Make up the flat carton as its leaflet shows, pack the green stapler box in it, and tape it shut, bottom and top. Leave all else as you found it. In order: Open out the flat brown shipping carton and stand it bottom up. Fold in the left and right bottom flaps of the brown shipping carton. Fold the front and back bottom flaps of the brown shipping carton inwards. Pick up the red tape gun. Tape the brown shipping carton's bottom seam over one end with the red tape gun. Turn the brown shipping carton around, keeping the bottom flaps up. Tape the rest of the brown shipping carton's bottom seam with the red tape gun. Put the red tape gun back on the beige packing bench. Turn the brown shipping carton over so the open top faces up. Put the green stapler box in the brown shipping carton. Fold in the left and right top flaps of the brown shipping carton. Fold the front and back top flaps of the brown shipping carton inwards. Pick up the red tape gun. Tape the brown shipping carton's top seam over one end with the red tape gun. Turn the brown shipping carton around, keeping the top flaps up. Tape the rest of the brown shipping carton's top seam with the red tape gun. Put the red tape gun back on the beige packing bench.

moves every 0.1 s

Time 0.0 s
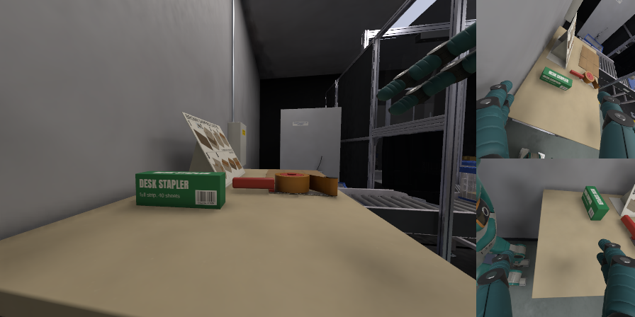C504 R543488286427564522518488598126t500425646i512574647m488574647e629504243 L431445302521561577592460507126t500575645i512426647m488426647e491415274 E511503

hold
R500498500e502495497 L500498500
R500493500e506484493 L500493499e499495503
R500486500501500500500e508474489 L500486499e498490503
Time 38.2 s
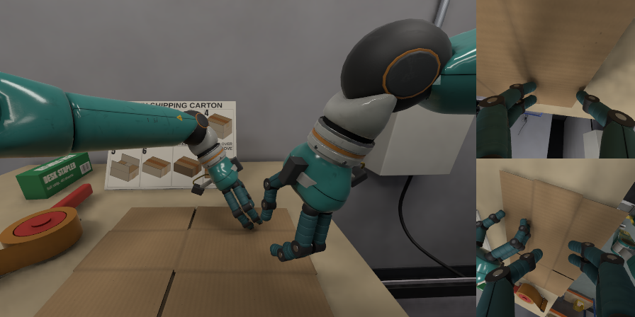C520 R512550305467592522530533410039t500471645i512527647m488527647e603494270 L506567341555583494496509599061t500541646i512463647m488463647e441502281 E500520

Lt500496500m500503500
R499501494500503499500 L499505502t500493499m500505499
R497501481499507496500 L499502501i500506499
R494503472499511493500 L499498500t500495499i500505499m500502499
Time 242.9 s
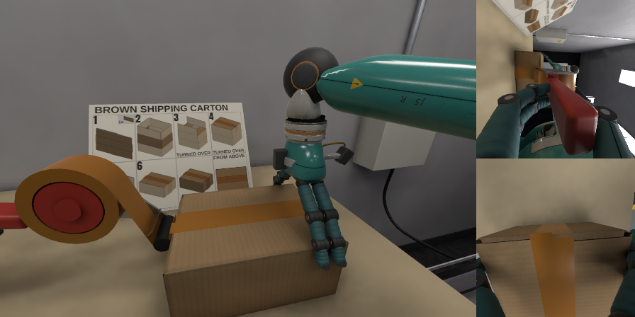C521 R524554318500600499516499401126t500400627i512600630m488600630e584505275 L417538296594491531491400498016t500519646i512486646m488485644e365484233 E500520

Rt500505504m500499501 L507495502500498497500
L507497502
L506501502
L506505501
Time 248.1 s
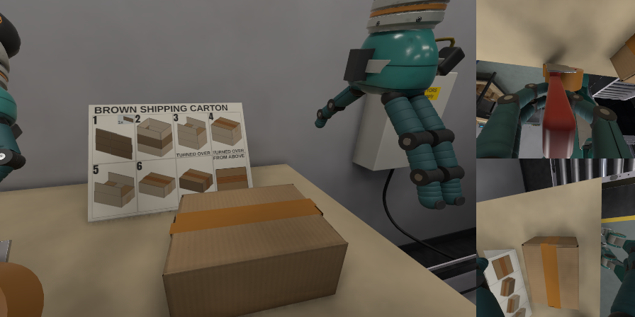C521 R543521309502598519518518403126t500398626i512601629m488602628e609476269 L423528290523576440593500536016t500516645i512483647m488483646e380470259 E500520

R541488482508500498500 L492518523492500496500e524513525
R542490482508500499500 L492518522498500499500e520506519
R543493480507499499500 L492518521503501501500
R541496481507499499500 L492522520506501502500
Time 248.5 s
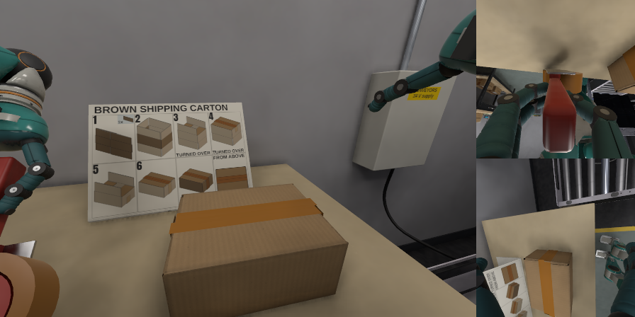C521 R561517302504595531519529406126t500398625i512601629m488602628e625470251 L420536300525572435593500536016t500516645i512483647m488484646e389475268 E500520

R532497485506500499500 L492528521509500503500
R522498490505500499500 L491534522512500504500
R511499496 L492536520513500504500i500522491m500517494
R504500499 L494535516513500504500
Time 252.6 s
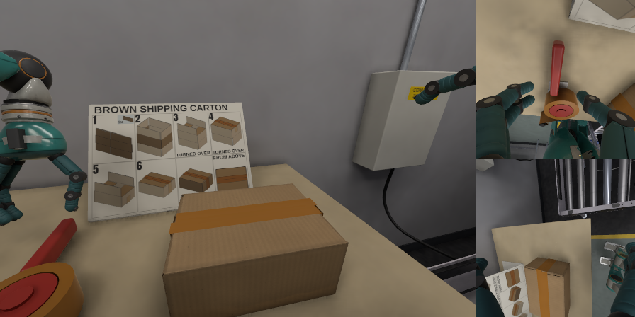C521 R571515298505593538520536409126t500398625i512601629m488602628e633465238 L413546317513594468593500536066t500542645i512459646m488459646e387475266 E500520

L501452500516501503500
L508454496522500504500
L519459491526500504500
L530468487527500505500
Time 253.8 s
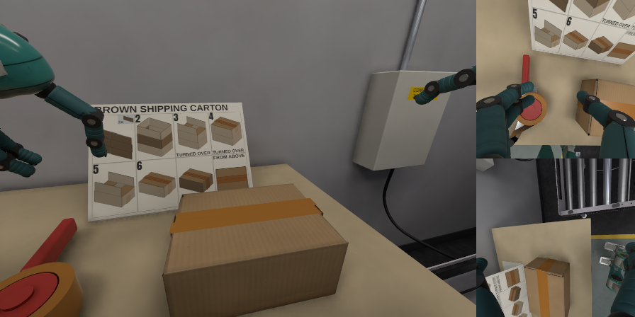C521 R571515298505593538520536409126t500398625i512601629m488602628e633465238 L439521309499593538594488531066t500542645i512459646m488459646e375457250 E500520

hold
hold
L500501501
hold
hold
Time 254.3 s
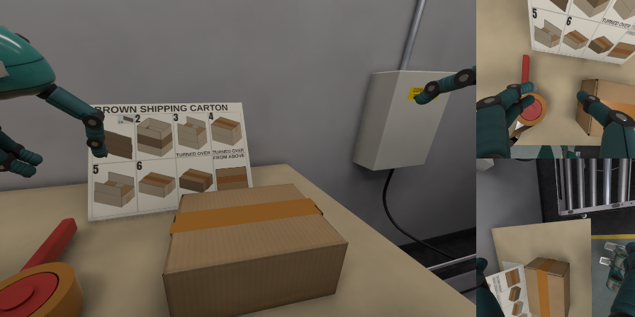C521 R571515298505593538520536409126t500398625i512601629m488602628e633465238 L439521309499593538594488531066t500542645i512459646m488459646e375457251 E500520

hold
hold
hold
hold
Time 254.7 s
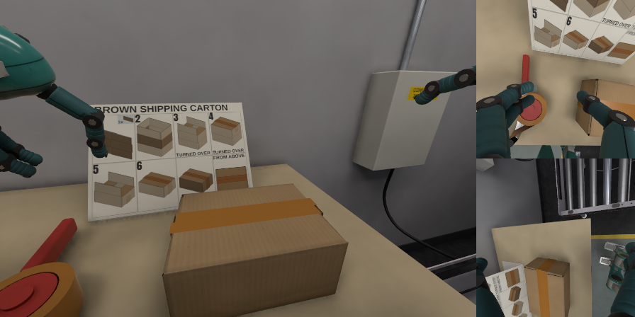C521 R571515298505593538520536409126t500398625i512601629m488602628e633465238 L439521309499593538594488531066t500542645i512459646m488459646e375457251 E500520

hold
hold
hold
hold
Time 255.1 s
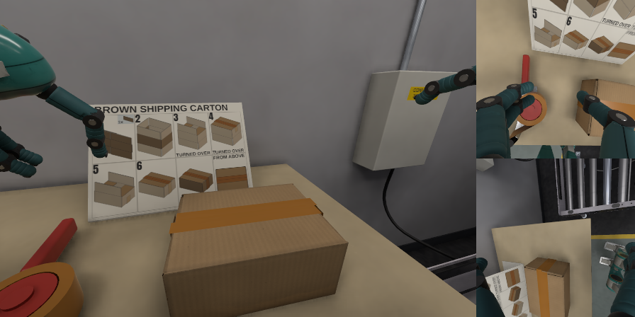C521 R571515298505593538520536409126t500398625i512601629m488602628e633465238 L439521309499593538594488531066t500542645i512459646m488459646e375457251 E500520

done
